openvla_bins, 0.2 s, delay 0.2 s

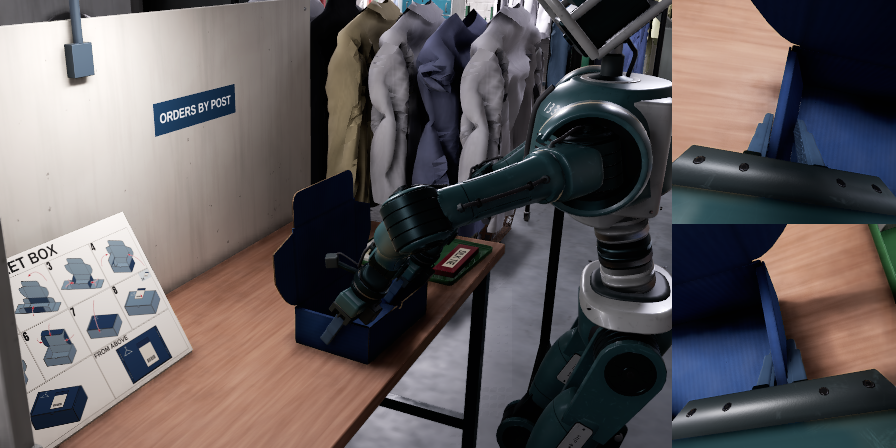R 123 156 1677, -44 71 55, 53 -29 80, 9. L -5 213 1480, -49 72 49, 52 -21 83, 30. Base. Camera 738, 1 -94 -34

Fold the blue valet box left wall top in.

128 128 128 128 128 128 0 127 129 127 135 129 125 0 128 128 128
